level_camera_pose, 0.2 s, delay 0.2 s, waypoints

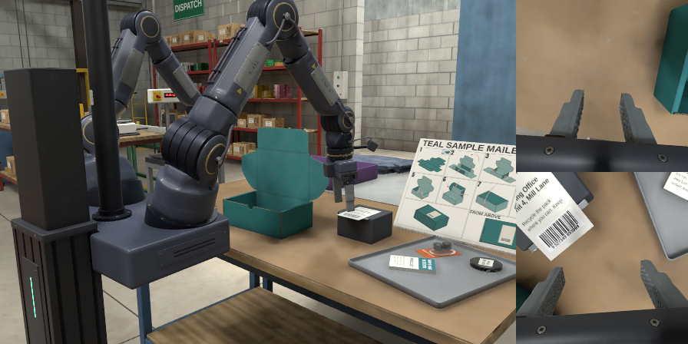R 226 312 1158, 10 99 2, 17 1 -99, 81. L -179 296 1494, 7 99 8, 75 0 -66, 38. Base. Camera 443, 0 19 98, 100 2 0
R556578540510599502517501401081 L455574623507599508575500434038 B500500500

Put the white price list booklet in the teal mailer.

R583579511510599498475500403096 L455574624507599508576500435038 B500499501
